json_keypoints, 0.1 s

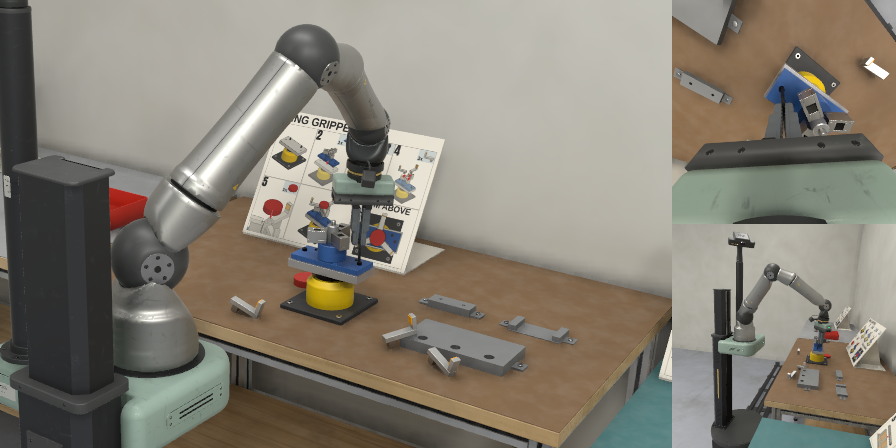R 566 -47 997, -1 4 -100, -65 76 3, 4. Base. Camera -1106 -1050 1691, 80 50 -32, 55 -84 4
{"arm": {"points": [566.9, -51.5, 1117.2, 573.4, -56.2, 996.9, 557.8, -38.2, 997.7]}, "base": [0.0, 0.0, 0.000]}

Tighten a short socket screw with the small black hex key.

{"arm": {"points": [568.7, -52.1, 1115.2, 574.0, -55.7, 995.0, 561.0, -40.0, 995.7]}, "base": [0.0, 0.1, 0.000]}
